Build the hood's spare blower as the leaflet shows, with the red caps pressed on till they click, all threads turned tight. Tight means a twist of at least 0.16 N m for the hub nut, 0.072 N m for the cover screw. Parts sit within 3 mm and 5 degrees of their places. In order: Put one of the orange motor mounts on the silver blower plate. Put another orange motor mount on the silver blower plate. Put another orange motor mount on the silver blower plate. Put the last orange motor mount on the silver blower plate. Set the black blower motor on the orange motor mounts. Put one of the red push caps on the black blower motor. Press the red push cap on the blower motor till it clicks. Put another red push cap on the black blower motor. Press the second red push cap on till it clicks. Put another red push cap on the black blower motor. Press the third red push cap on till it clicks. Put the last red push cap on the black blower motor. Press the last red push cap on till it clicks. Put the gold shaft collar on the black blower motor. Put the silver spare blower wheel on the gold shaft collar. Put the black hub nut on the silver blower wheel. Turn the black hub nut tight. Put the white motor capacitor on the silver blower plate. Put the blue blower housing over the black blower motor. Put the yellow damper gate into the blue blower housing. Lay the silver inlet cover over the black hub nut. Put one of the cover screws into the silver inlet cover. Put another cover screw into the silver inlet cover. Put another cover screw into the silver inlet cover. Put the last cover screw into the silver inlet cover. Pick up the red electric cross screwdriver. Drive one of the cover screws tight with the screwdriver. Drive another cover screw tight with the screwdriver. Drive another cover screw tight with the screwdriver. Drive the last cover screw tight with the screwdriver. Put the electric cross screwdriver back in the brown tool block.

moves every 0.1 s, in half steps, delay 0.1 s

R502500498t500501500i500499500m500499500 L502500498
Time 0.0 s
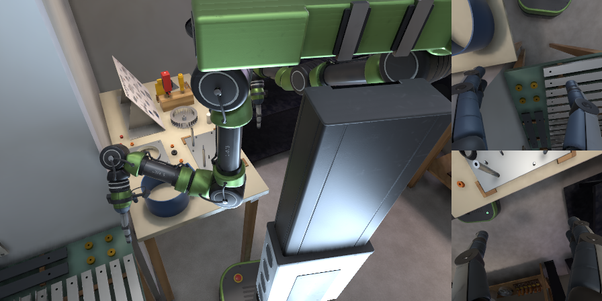C545 R536719527500600500486500599126t500425646i512574647m488574647e572636472 L421715385500600500514500401126t500575645i512426647m488426647e503677387

R499502504504500501500t500509500i500491500m500491500 L501500506500502502500
R494506513509502505500t500512500i500488500m500488500 L496498519503506506500
R489508522513504506500t500511499i500489499m500489499 L492494543506516511500
R488510528515504508500t500510499i500490499m500490499 L486488573508524517500
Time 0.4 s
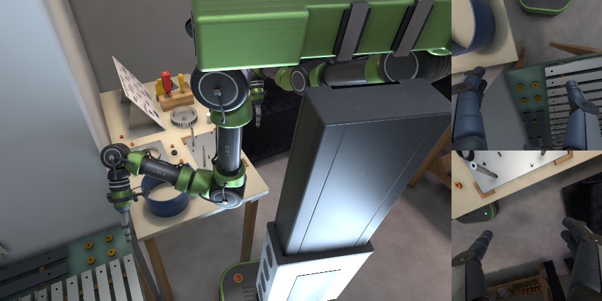C545 R535719528499600502486497599111t500435646i512563647m488563647e572636472 L421715386498600501512501401126t500575645i512426647m488426647e503677387

R487506522515508506500t500511500i500489500m500489500 L486484591511530519500
R487504508511510507500t500512500i500488500m500488500 L489484596511530519500
R485500494509518507500t500512500i500488500m500488500 L495484598512528517500
R478496485509526509500t500512500i500488500m500488500 L499484599512528517500
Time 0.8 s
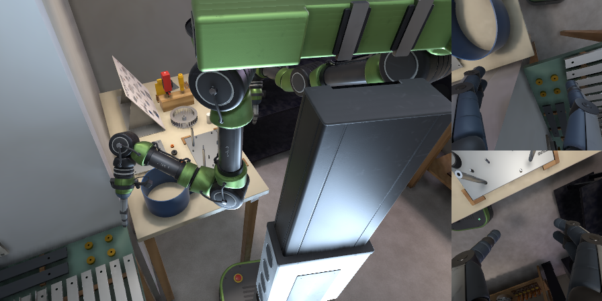C545 R533720532496599510491490599084t500449645i512550647m488550647e572637471 L418713400489599506497506400126t500575645i512426647m488426647e504677386

R474492473510536511500t500512500i500488500m500488500 L503482611512530517500
R471488462508542511500t500512500i500488500m500488500 L505478624511532519500
R473484447504546512500t500512500i500488500m500488500 L506470632511536523500
R475480437499548510500t500512500i500488500m500488500 L506460632511538525500
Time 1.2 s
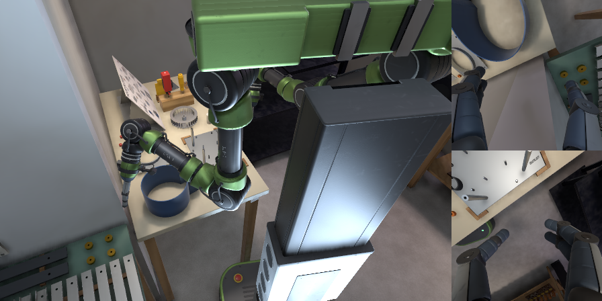C545 R528719528493599515510485598055t500464646i512535647m488535647e575648463 L418710418482597514480510403126t500575645i512426647m488426647e504677385

R478480424493548509500t500502500i500499500m500499500 L504448623512540529500
R481478416491548507500t500510497i500492498m500492498 L505436608510542531500
R485478407487548506500t500505500i500496500m500496500 L504424592509542533500
R488476399484546504500 L507414580507540533500
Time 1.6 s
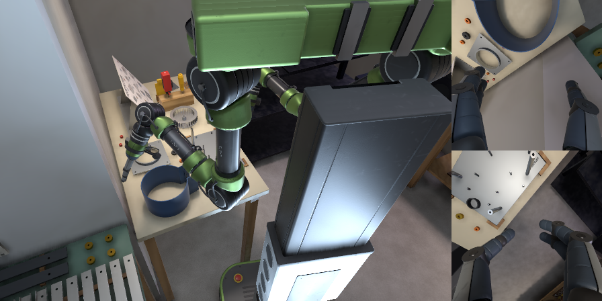C545 R524715517493599515536489593036t500474644i512527646m488527646e579658452 L418701438471593524458510410126t500575645i512426647m488426647e502677385

R492476394484546500500t500503500i500498500m500498500 L507406568507540535500
R493476392484546498500t500516494i500487496m500487496 L506400560505538536500
R493476390485548496500t500501500i500499500m500499500 L507398555503538538500
R493476392485548496500t500506499i500495499m500495499 L507398552501536538500
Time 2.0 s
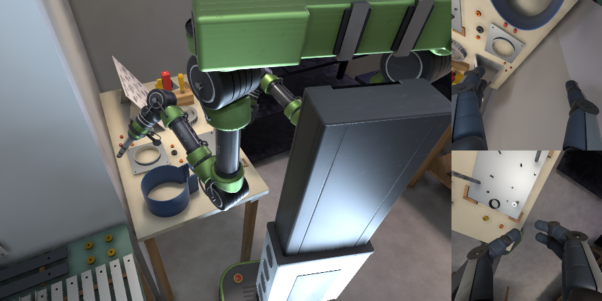C545 R523712500495600508558496581018t500484642i512519645m488519645e584666441 L418686449461586533438502421126t500575645i512426647m488426647e502677385

R492478394488548498500t500492503i500505502m500505502 L508412545503530534500
R491478400490548497500 L507430533501524526500
R487480405492548499500 L505456522500514518500
R484480411494548499500
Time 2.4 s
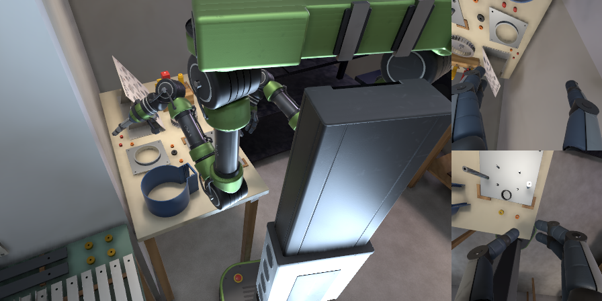C545 R521708484499600503577499563027t500478645i512522646m488522646e588671429 L419673456452578541427491432126t500575645i512426647m488426647e501677386

R486482423496544499500 L503492504501504504500
R488486441498534498500t500499500
R493490461498522500500
R497496478
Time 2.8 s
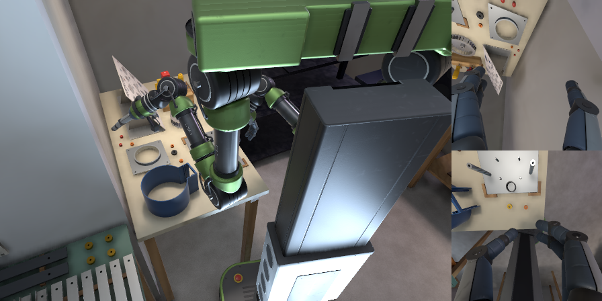C545 R519705473500600501590500544030t500476645i512523646m488523646e592674421 L419670457451577542426489434126t500575645i512426647m488426647e501677386

hold
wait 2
L502500498
hold
R504502497 L501500496
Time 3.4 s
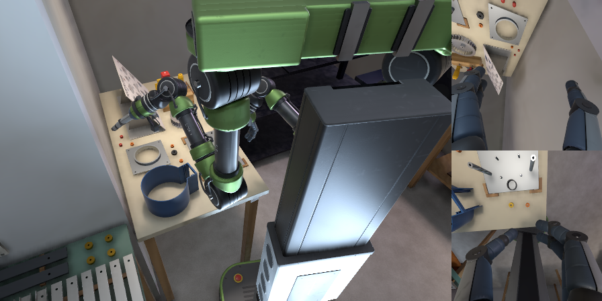C545 R518704471500600500591500542030t500476645i512523646m488523646e593674419 L419671457451577542426489434126t500575645i512426647m488426647e501677386

L503500496
hold
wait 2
R502502498 L502502498
R502508498e498506502 L502508498e498506502
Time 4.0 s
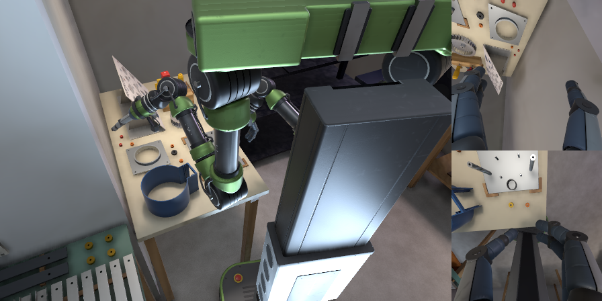C545 R518704471500600500591500542030t500476645i512523646m488523646e593674419 L419670457451577542426489434126t500575645i512426647m488426647e501677386

R502520498e498516502 L502518498e498518502
R502534498e498532502 L502532498e497532504
R502546498e498544502 L502546498e497546504
R502560498e498554500 L502558500e500554500
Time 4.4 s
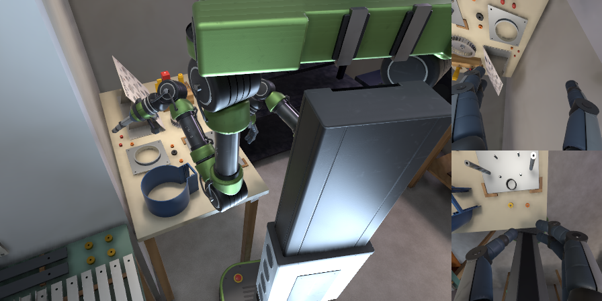C545 R518708471500600500591500542030t500476645i512523646m488523646e593676419 L419674457451577542426489434126t500575645i512426647m488426647e501679385

R502568500e500556500 L502568500e502556498
R504566499e500556500 L504566497e502556498
R504562499e500556500 L504562497e500556500
R504558497e498556500 L504558497e498556502
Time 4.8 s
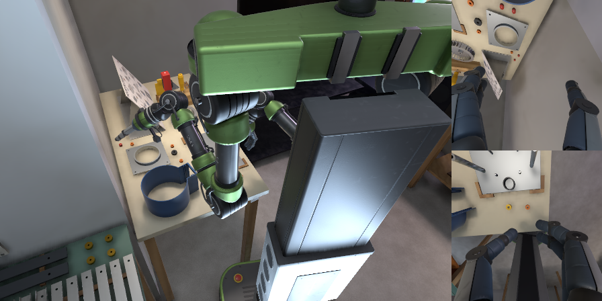C545 R518718471500600500591500542030t500476645i512523646m488523646e593685419 L419684457451577542426489434126t500575645i512426647m488426647e501687385

R502560498e498556502 L502558498e498556502
R502556498e498556502 L502556498e497556504
R502558498e498556502 L502556498e497556504
R502554498e498556502 L502554498e497558504
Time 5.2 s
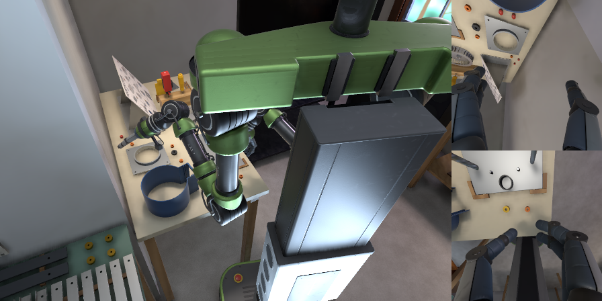C545 R518727471500600500591500542030t500476645i512523646m488523646e593694419 L419693457451577542426489434126t500575645i512426647m488426647e502696385

R502556498e498556502 L502556498e497558504
R502558498e498556502 L502556498e497558504
R502558498e498556502 L502556498e497558504
R502560500e498556502 L502558500e498558502
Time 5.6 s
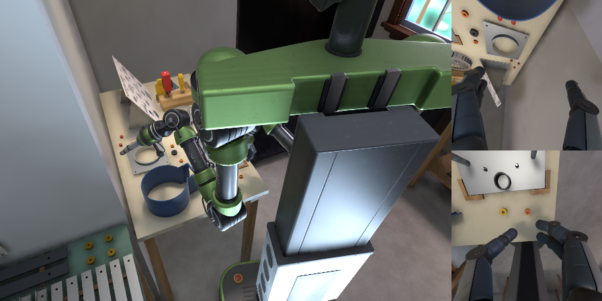C545 R518735471500600500591500542030t500476645i512523646m488523646e593703419 L419701457451577542426489434126t500575645i512426647m488426647e502705385

R502556500e498556502 L502556500e497556504
R502556500e498556502 L502556500e497556504
R502556498e498556502 L502556498e499556504
R502556498e498556502 L502556498e498556502
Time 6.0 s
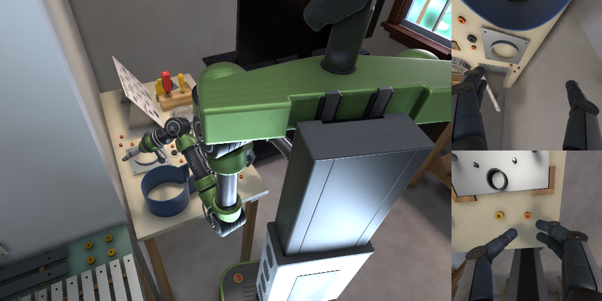C545 R518744471500600500591500542030t500476645i512523646m488523646e593711419 L419710457451577542426489434126t500575645i512426647m488426647e502714385

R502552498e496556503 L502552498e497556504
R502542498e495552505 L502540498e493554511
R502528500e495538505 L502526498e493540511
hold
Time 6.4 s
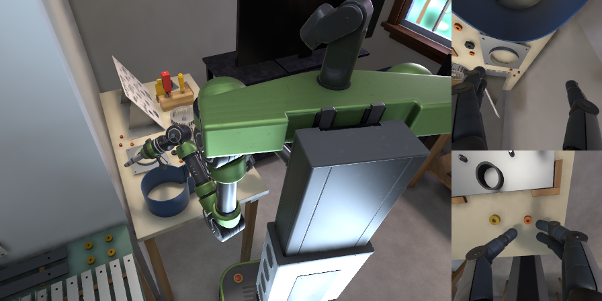C545 R519752471500600500591500542030t500476645i512523646m488523646e593720419 L419718457451577542426489434126t500575645i512426647m488426647e501723385

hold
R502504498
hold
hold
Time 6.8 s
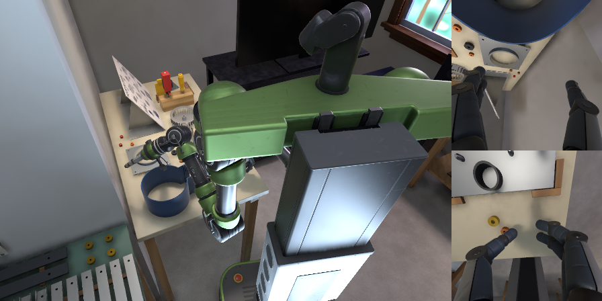C545 R519753471500600500591500542030t500476645i512523646m488523646e593723419 L419719457451577542426489434126t500575645i512426647m488426647e501726386

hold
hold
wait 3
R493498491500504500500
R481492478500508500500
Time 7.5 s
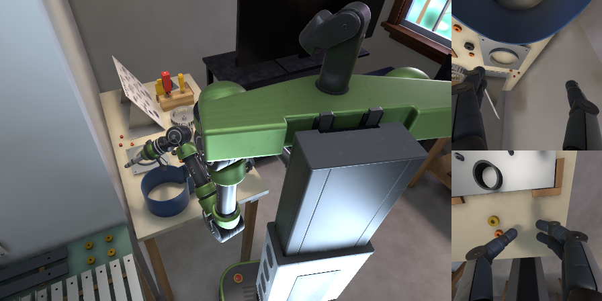C545 R519753471500600500591500542030t500476645i512523646m488523646e593723419 L419719457451577542426489434126t500575645i512426647m488426647e501725386

R458482459500516500500
R442476441500522500500
R435480436500526500500
R440494442500524500500
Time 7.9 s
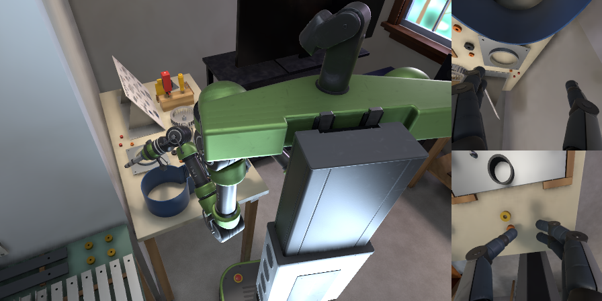C545 R512750465500600500594500534030t500476645i512523646m488523646e592723418 L419719457451577542426489434126t500575645i512426647m488426647e501725386

R458514457
R476526475500510500500
R492526487
hold
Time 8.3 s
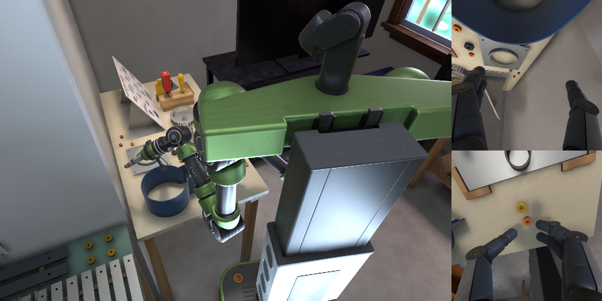C545 R505752458501600500597499525030t500476645i512523646m488523646e590723416 L419719457451577542426489434126t500575645i512426647m488426647e501726386

R502508498
hold
hold
R500512500
R500526500
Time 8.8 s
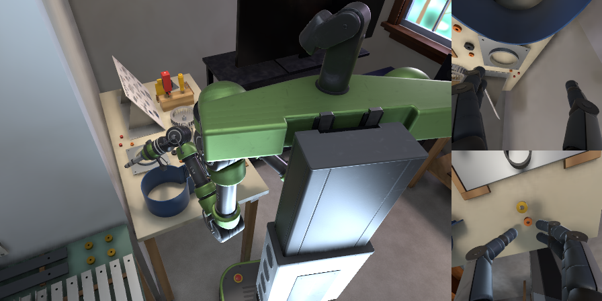C545 R505753458500600500597500524030t500476645i512523646m488523646e590723416 L419719457451577542426489434126t500575645i512426647m488426647e501725386

R500542500500498502500
R502552500
R502550500
R504544499
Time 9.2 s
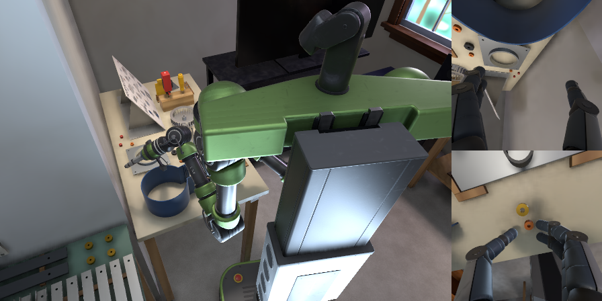C545 R505758458500600500597500525030t500476645i512523646m488523646e591723415 L419719457451577542426489434126t500575645i512426647m488426647e501726386

R502528500
hold
hold
L502502500
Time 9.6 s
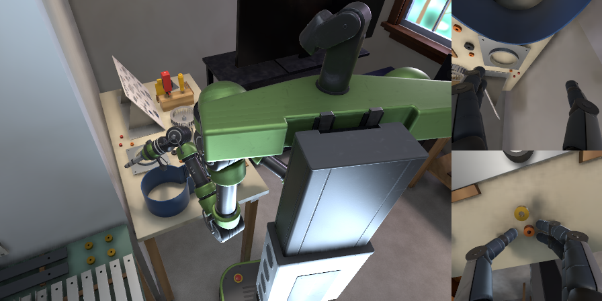C545 R505762458500600500597500525030t500476645i512523646m488523646e592723415 L419719457451577542426489434126t500575645i512426647m488426647e501725386

hold
hold
Rt500504500i500496500m500496500
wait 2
Rt500504500i500496500m500496500
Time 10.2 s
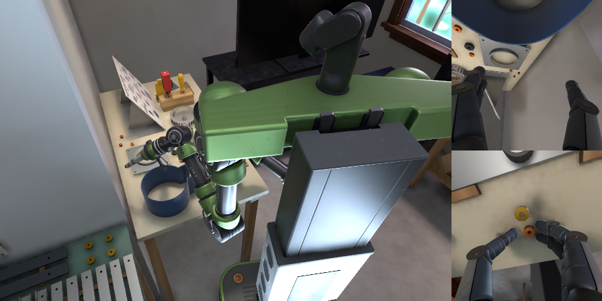C545 R505762458499600500597500525026t500478645i512521646m488521646e592723415 L419719457451577542426489434126t500575645i512426647m488426647e501725386

Rt500504500i500496500m500496500
Rt500504500i500496500m500496500
Rt500504500i500496500m500496500
Rt500504500i500496500m500496500
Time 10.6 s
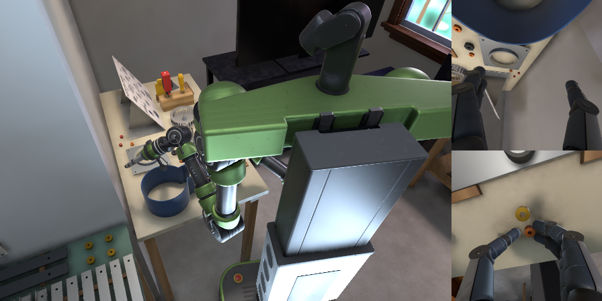C545 R504762458499600500597501525020t500481645i512517646m488518646e592723415 L419719457451577542426489434126t500575645i512426647m488426647e501726386

Rt500504500i500496500m500496500
Rt500505500i500496500m500496500
Ri500496500m500496500
Rt500505500i500496500m500496500
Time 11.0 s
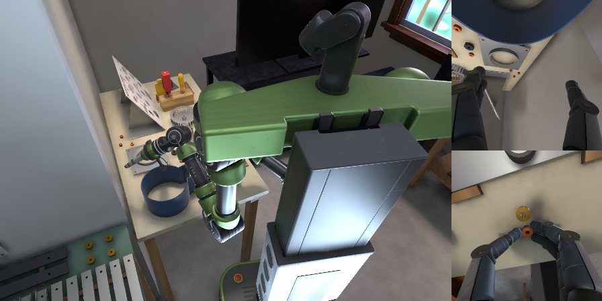C545 R504762458499600500597501525013t500483645i512513646m488513646e592723415 L419719457451577542426489434126t500575645i512426647m488426647e501725386

Rt500500499i500501500m500496500
Rt500503499i500499500m500499500
Rt500506498i500497499m500498499
Rt500510497i500494498m500497498
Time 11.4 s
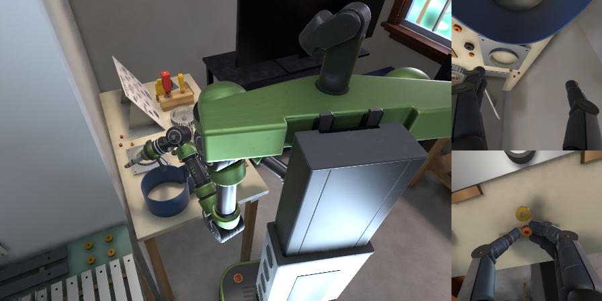C545 R504762458499600500597501525011t500483645i512512646m488510646e592723415 L419719457451577542426489434126t500575645i512426647m488426647e501725386

Rm500496498
Ri500494498
Rm500495498
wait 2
R504496497
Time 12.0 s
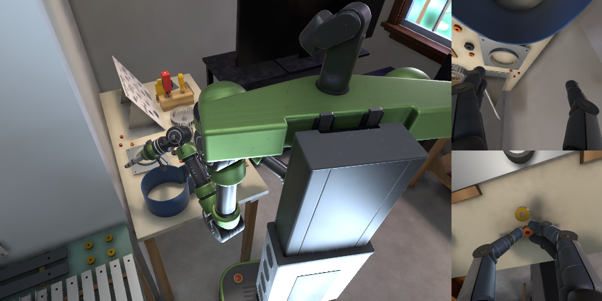C545 R504763458499600500597501525008t500486645i512511646m488510646e592723415 L419719457451577542426489434126t500575645i512426647m488426647e501725386

R504482499
R501462504
R494440517t500505498m500496499
R484430543t500504499i500496498m500497499
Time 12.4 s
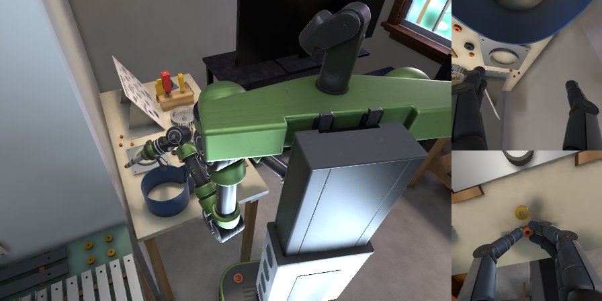C545 R505759459500600500597500525007t500486645i512511646m488510646e592723415 L419719457451577542426489434126t500575645i512426647m488426647e501726386

R473426572
R463426598
R459426613
R455426617
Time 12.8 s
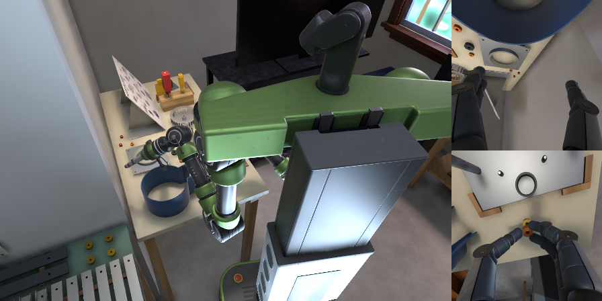C545 R500748470500600500597500525008t500486645i512511646m488511646e584720422 L419719457451577542426489434126t500575645i512426647m488426647e501726386

R455426617
R453430613
R448436608502502500500
R435456589
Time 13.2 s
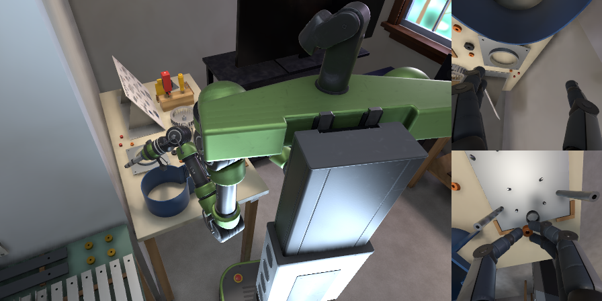C545 R492737488500600500597500525008t500486645i512511646m488511646e572711436 L419719457451577542426489434126t500575645i512426647m488426647e501726386

R426484566
R437526539t500506498i500495498m500495498
R456564520i500494498
R479594507t500507497
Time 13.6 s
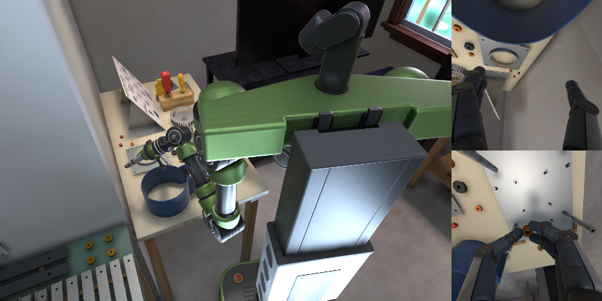C545 R482735499501600500597499524008t500486645i512511646m488511646e562701446 L419719457451577542426489434126t500575645i512426647m488426647e501725386

R492604501m500495498
R500592498500500502500
R502570498t500505498
R502542500t500504499i500495499m500496499
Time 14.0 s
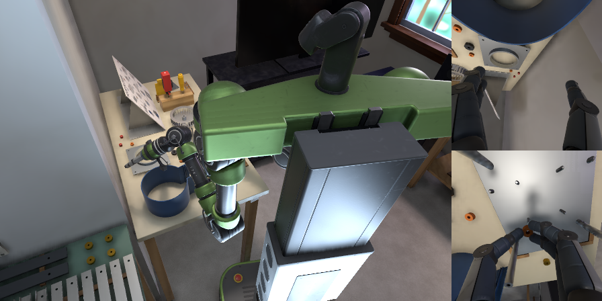C545 R480750500500600500597500524007t500486645i512511646m488511646e561700446 L419719457451577542426489434126t500575645i512426647m488426647e501725386

Rt500503499
Rt500504499
hold
hold
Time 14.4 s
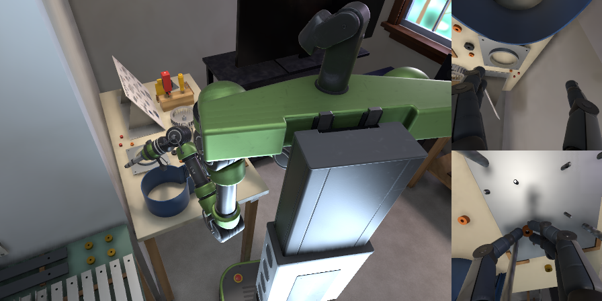C545 R480753500500600500597500524008t500486645i512511647m488510646e561701446 L419719457451577542426489434126t500575645i512426647m488426647e501725386

R504504497502500500500
R504506499504500497500
R504508499506500497500
R504508499505500495500
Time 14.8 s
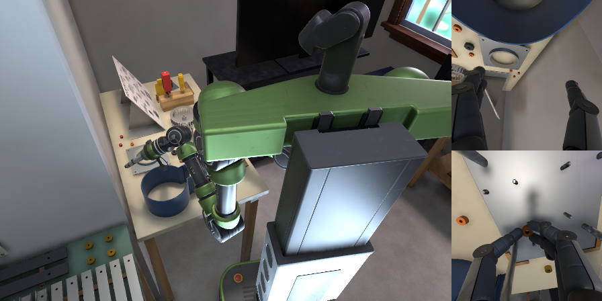C545 R480754500501600501597499524008t500485645i512511647m488510646e562701446 L419719457451577542426489434126t500575645i512426647m488426647e501725386

hold
hold
R502506500
R502508498
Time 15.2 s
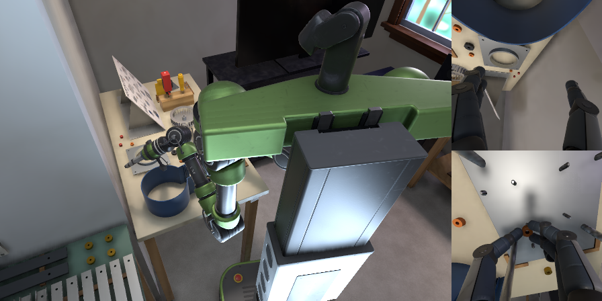C545 R480755500502600503597497524008t500485645i512511647m488510646e561701445 L419719457451577542426489434126t500575645i512426647m488426647e501725386

R502512498
R502514498
R504520497
R502526500
